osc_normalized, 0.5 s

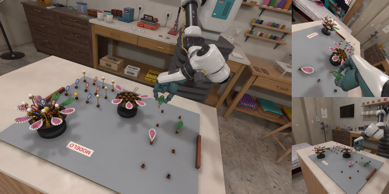R 549 -273 128, 1 -2 -100, -23 -97 2, 10, tips 15 28 125, 15 63 126, 6 44 71, -10 41 63, -22 39 56. Base. Camera 1015 -361 475, -80 5 -60, -7 98 16

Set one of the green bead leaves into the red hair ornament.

[-0.337, -0.540, 0.100, 0.003, 0.014, 0.361, 1.00, 0.000, 0.000, 0.000, 0.000, 0.000, 0.000, 0.000, 0.000, 0.000, 0.000, 0.000, 0.000, 0.000, 0.000, 0.000, 0.000, 0.000, 0.000]
